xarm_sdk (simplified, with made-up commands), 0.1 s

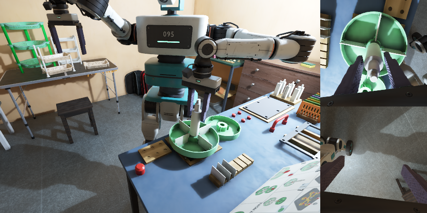R 183 -487 341, 0 0 -100, 0 -100 0, 128. L 360 155 158, 0 0 -100, -44 -90 0, 46. Base. Camera 927 127 517, -85 -18 -50, -21 98 0
right.set_servo_cartesian([182.7, -487.1, 341.4, 179.9, 0.0, 0.1])
right.set_gripper_position(850)
left.set_servo_cartesian([360.4, 154.8, 157.8, -179.9, 0.0, -26.1])
left.set_gripper_position(307)
base.move(0.0, 0.0, 0.0)

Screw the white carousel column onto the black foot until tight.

right.set_servo_cartesian([182.7, -487.1, 341.3, 179.9, 0.0, 0.1])
left.set_servo_cartesian([360.5, 154.1, 157.7, -179.9, 0.0, 1.4])
